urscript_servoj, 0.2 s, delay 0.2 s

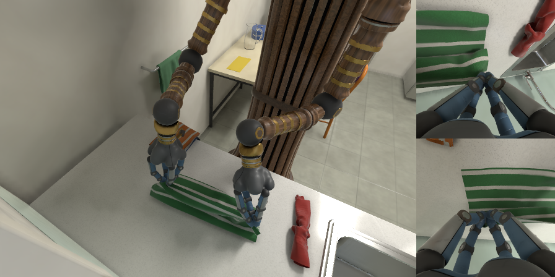R joints 40 28 -70 94 22 -89 -27, 701 -123 1009, 24 7 -97, 47 86 18, 2, tips 0 -9 179, 12 3 182, 2 12 181, -12 -2 180. L joints -10 2 -10 105 -35 -89 -10, 639 213 1024, 43 45 -78, -86 47 -20, 3, tips 0 8 183, 9 -2 183, -1 -14 183, -8 -2 183. Torso joints 637. Camera 936 250 1701, -53 -40 -75, -61 79 0
servoj([0.6965, 0.4883, -1.2135, 1.6454, 0.3864, -1.5557, -0.4696]) # right
rq_move(253) # right
set_thumb([0.000, -0.009, 0.179]) # right
set_index([0.012, 0.003, 0.182]) # right
set_middle([0.002, 0.012, 0.181]) # right
set_ring([-0.012, -0.002, 0.180]) # right
servoj([-0.1707, 0.0277, -0.1750, 1.8353, -0.6023, -1.5558, -0.1750]) # left
rq_move(251) # left
set_thumb([0.000, 0.008, 0.183]) # left
set_index([0.009, -0.002, 0.183]) # left
set_middle([-0.001, -0.014, 0.183]) # left
set_ring([-0.008, -0.002, 0.183]) # left
set_torso([0.637])

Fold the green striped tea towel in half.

servoj([0.6884, 0.4897, -1.2004, 1.6543, 0.3608, -1.5096, -0.4523]) # right
rq_move(255) # right
set_thumb([0.000, 0.007, 0.169]) # right
set_index([-0.017, 0.000, 0.164]) # right
set_middle([0.000, -0.015, 0.164]) # right
set_ring([0.013, 0.000, 0.165]) # right
servoj([-0.1543, 0.0870, -0.1600, 1.8007, -0.5749, -1.5474, -0.2255]) # left
rq_move(255) # left
set_thumb([0.000, -0.015, 0.170]) # left
set_index([-0.023, 0.000, 0.165]) # left
set_middle([0.000, 0.018, 0.162]) # left
set_ring([0.023, 0.000, 0.165]) # left
